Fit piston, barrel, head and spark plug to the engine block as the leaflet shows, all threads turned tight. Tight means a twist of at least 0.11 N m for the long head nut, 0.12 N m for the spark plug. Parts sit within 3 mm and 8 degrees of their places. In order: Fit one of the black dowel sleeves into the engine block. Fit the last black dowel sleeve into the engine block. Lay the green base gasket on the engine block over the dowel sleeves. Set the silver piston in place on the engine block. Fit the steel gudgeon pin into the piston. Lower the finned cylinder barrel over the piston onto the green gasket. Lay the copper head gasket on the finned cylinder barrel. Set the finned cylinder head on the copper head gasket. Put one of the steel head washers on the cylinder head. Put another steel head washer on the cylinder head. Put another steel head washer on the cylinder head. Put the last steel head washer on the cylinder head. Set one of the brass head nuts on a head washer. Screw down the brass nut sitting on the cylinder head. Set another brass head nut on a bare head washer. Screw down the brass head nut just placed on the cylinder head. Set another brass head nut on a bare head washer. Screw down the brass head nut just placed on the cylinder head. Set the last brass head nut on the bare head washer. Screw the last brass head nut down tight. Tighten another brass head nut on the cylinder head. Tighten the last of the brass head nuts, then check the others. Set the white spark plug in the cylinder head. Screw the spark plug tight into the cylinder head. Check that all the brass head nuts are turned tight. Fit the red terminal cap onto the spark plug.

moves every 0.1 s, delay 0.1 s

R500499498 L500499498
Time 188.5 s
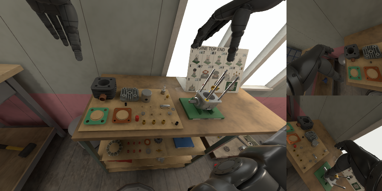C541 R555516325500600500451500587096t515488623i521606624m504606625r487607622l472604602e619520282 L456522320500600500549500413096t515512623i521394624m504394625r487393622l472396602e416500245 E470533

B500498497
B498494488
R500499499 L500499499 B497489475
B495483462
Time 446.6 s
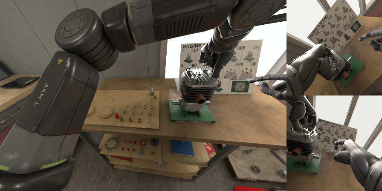C539 R591555306468582547530462587000t533578594i529610621m505540564r490538559l478537555e624519187 L560544326500600500458500409005t518468607i518441608m507456565r490458558l479459552e471507307 E525530

L499505500
hold
hold
hold
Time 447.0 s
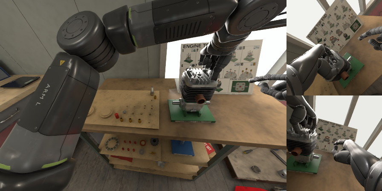C539 R591555306468582547530462587000t533578594i529610621m505540564r490538559l478537555e624519187 L561545326500600500459500409005t518468607i518441608m507456565r490458558l479459552e471508308 E525530

Lt500498498i501504498
Lt500499499i500501499
Lt500501500i500499500
Lt500502500
Lt500503500i500498500
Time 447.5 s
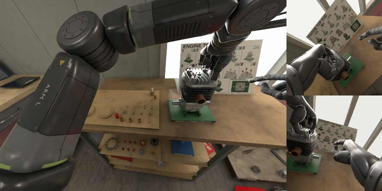C539 R591555306468582547530462587000t533578594i529610621m505540564r490538559l478537555e624519187 L561545326500600500459500409006t517469607i518440608m507456565r490458558l479459552e471508308 E525530

Lt500506500i499492500m500501504r500501503l500501502
Lt500506501i499491500m500500506r500503503l500500503
Lt500504500i499494500m500500506r500501506l500502505
Lm499500505l500501503
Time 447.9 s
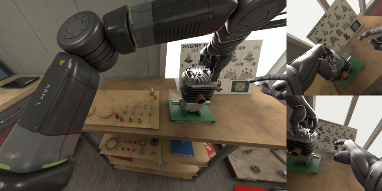C539 R591555306468582547530462587000t533578594i529610621m505540564r490538559l478537555e624519187 L561545326500600500459500409017t517476607i518431608m507456570r490461562l478460556e471508308 E525530

Lr500499503
Lm500500502r500500502l501500502
Lr500500502
L498497500m500500501
L497487500l500501501
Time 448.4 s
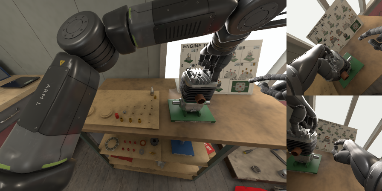C539 R591555306468582547530462587000t533578594i529610621m505540564r490538559l478537555e624519187 L560545326500600500459500409017t518476607i517431608m506457574r490460566l479460559e471508308 E525530

L494477500500501500500
L480477501500505500500e481492500
L463485503500510500500e460497508
L449498506500514500500e444506515
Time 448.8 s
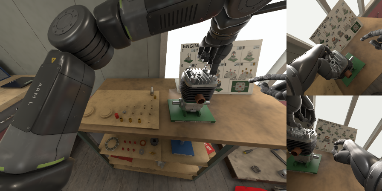C539 R591555306468582547530462587000t533578594i529610621m505540564r490538559l478537555e624519187 L556538326500600500455500411017t518476607i517431608m506457574r490460566l478461560e468506307 E525530

L444507507500517500500e438517518
L445518507499519500500e437524516
L447525506499520500500e439530513
L449529506500520500500e441533508
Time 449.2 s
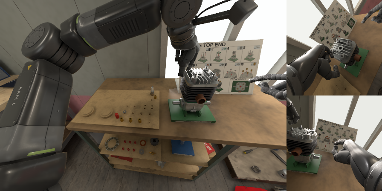C539 R591555306468582547530462587000t533578594i529610621m505540564r490538559l478537555e624519187 L532544329500600500432500426017t518476607i517431608m506457574r490460566l478461560e438514314 E525530

L449529506500520500500e442536503
L449530506499520500500e445535497
L449530506499521500500
L450529506500521500500
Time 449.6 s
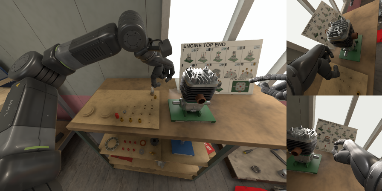C539 R592555306468582547530462587000t533578594i529610621m505540564r490538559l478537555e624519187 L512556332500600500414500448017t518476607i517431608m506457574r490460566l478461560e415528314 E525530

L450530505500520500500
L450530506500520500500
L450530506500521501500
L451529506500521501500
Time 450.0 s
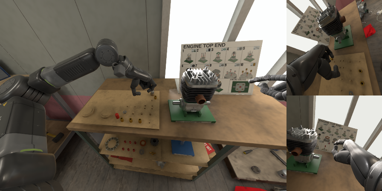C539 R592555306468582547530462587000t533578594i529610621m505540564r490538559l478537555e625519187 L495567334501600500404501471017t518476607i517431608m506457574r490460566l478461560e401539309 E525530

L451529506500521500500
L452529506500520500500
L455528505500519500500
L468526503500514501500
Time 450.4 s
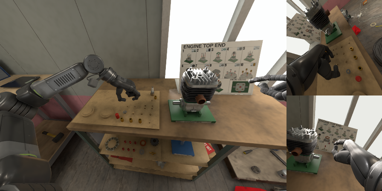C539 R592555306468582547530462587000t533578594i529610621m505540564r490538559l478537555e625519187 L474581337501600500400501501017t518476607i517431608m506457574r490460566l478461560e388549298 E525530

L483522501
L494513500501503501500
hold
L500499499
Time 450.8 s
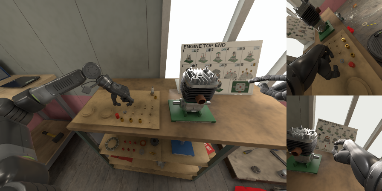C539 R592555306468582547530462587000t533578594i529610621m505540564r490538559l478537555e625519187 L469587338500600500400500508017t518476607i517431608m506457574r490460566l478461560e386551295 E525530

hold
L500499499
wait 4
L502499499
hold
hold
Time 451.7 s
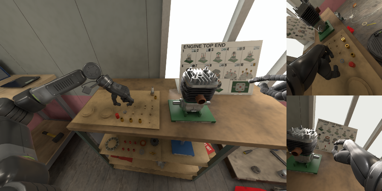C539 R592555306468582547530462587000t533578594i529610621m505540564r490538559l478537555e625519187 L470587338500600500400500508017t518476607i517431608m506457574r490460566l478461560e386551296 E525530

hold
L500504494
L499510490
L499515488
L499515490
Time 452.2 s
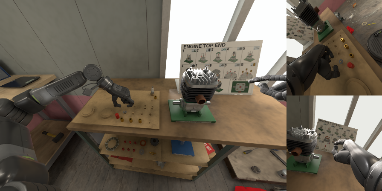C539 R592555306468582547530462587000t533578594i529610621m505540564r490538559l478537555e625519187 L469590336500600501400500508017t518476607i517431608m506457574r490460566l478461560e385551294 E525530

L500514494
L499512497
L500508499
L500502499
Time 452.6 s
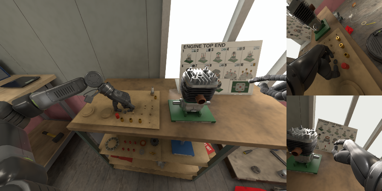C539 R592555306468582547530462587000t533578594i529610621m505540564r490538559l478537555e625519188 L469596334500600501400500508017t518476607i517431608m506457574r490460566l478461560e384552293 E525530

hold
hold
L500499498
hold
hold
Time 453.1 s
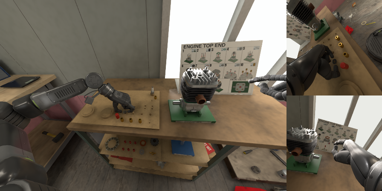C539 R592555306468582547530462587000t533578594i529610621m505540564r490538559l478537555e625519187 L469596334500600501400500508017t518476607i517431608m506457574r490460566l478461560e384552293 E525530

hold
Lt500494500i500505500
hold
Li501505500
Li501505500
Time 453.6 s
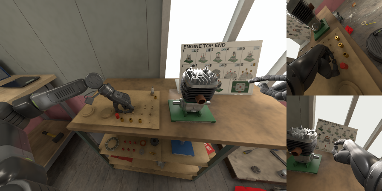C539 R592555306468582547530462587000t533578594i529610621m505540564r490538559l478537555e625519187 L469596334500600501400500508009t518471607i518436608m506457574r490460566l478461560e384552293 E525530

Li501505500
Lt500498500i500505500
Li500503500
Lt500499499i500502499m500500499r500500499
Lt500498498i500503498m500500497r500500497l501499498
